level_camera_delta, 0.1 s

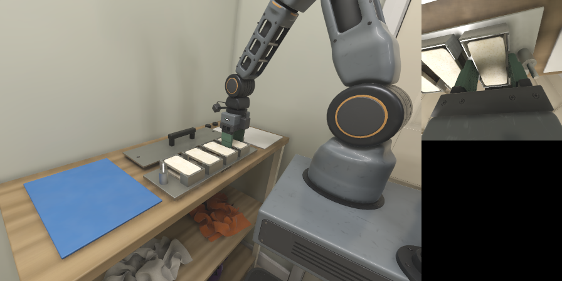R 95 259 633, -1 100 1, 65 0 76, 56. Base. Camera 1164, 3 38 92, 100 -7 0

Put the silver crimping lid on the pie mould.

R499481500500499500500 B500500500
